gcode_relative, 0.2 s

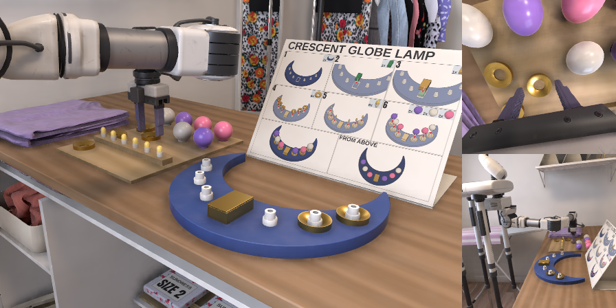R 710 255 34, 0 0 -100, 3 -100 0, 62. Base. Camera 72 -578 337, 71 61 -34, 66 -75 1

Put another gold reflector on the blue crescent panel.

G91 G1 X0.3 Y0.3 Z-6.7
